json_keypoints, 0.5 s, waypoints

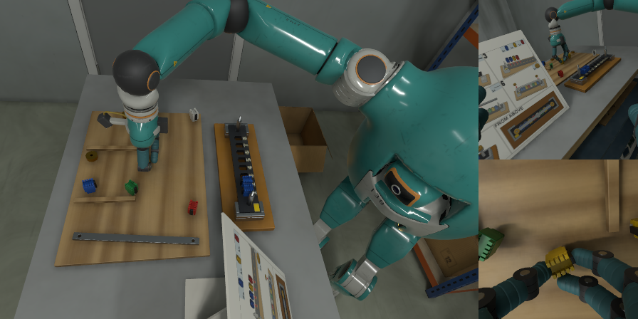R 502 -465 890, 0 0 -100, -69 -72 0, 10, tips 0 -14 144, 12 20 147, -12 6 143. L 419 159 1069, 15 -97 -20, -96 -9 -28, 126, tips 0 75 145, 12 -74 147, -12 -74 147. Base. Camera 716 -93 1439, -53 -34 -78, -68 72 15
{"right": {"points": [501.5, -465.0, 1009.5, 511.9, -454.5, 889.5, 491.4, -475.9, 889.5], "thumb": [0.0, -13.9, 143.6], "index": [11.5, 19.7, 146.7], "middle": [-11.5, 6.0, 142.6]}, "left": {"points": [402.0, 275.2, 1093.1, 349.5, 152.6, 1048.9, 489.4, 165.3, 1089.1], "thumb": [0.0, 75.1, 145.4], "index": [11.5, -74.1, 146.5], "middle": [-11.5, -74.1, 146.5]}, "base": [0.0, 0.0, 0.000]}

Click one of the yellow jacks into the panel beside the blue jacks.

{"right": {"points": [490.5, -449.6, 1057.4, 496.4, -443.4, 937.3, 484.1, -459.2, 937.6], "thumb": [0.0, -0.3, 138.7], "index": [11.5, 0.4, 139.9], "middle": [-11.5, 2.4, 141.5]}, "base": [0.0, 0.1, 0.000]}
